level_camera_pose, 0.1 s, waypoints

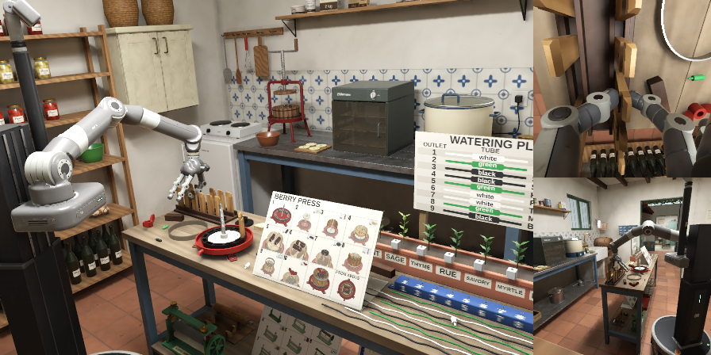R -395 691 2018, -8 99 -9, -65 -12 -75, 5, tips 0 -15 175, 30 116 164, 0 14 177, -30 117 163. Base. Camera 799, -2 30 95, 100 8 0
R401673755492599491435488425005t500500500i500500500m500500500r500500500 B500500500

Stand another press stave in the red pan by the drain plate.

R401673755493600493435490425000t500525487i500492505m500463479r500492506
